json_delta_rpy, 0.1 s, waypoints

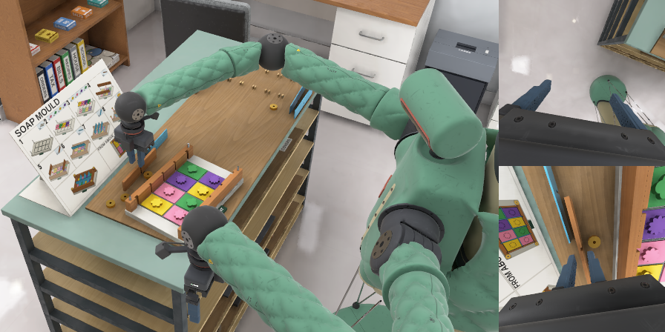R 895 13 73, 0 -1 -100, -99 12 0, 22. L 467 509 263, 0 0 -100, 0 -100 0, 110. Base. Camera 202 1159 1289, 20 -70 -68, -95 -32 5

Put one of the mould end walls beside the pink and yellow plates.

{"right": {"position": {"x": 0.5, "y": -0.4, "z": -19.6}, "rotation": {"roll": 0.0, "pitch": -0.3, "yaw": -0.3}}, "left": {"position": {"x": 0.5, "y": -0.1, "z": -0.1}, "rotation": {"roll": 0.1, "pitch": -0.1, "yaw": 0.0}}, "base": {"forward": -0.1, "left": 0.0, "turn_left": 0.0}}
